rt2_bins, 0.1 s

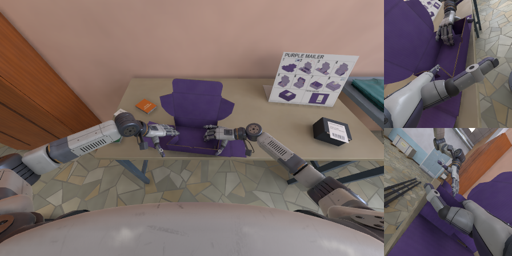R 474 -107 780, 12 48 -87, 9 87 49, 6, tips 109 59 55, 20 83 125, 3 79 125, -13 77 122, -36 121 87. L 443 164 819, -6 9 -99, -56 82 11, 96, tips 123 -19 42, 27 -149 89, 7 -152 104, -18 -144 98, -38 -123 85. Base. Head 0 54. Camera 120 0 1402, 59 0 -81, 0 -100 0

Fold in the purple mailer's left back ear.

0 128 128 128 128 128 128 244 128 128 128 128 128 128 128 128 128 128 128 128 128 128 128 128 122 129 129 129 137 0 128 128 128 127 130 130 126 127 127 128 127 127 128 128 128 128 128 128 128 128
